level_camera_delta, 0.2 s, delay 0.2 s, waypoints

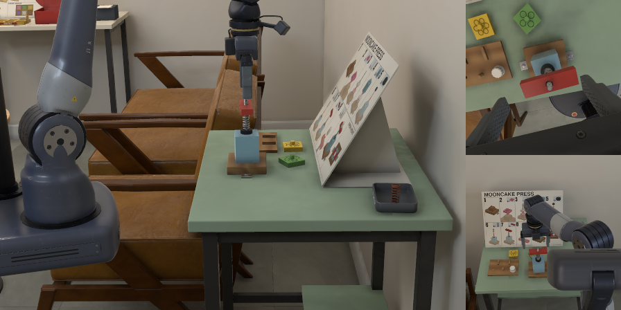R 20 377 1556, 0 100 0, 4 0 -100, 96. Camera 566, -1 33 95, 100 2 0

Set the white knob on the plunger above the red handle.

R503514579500501500468
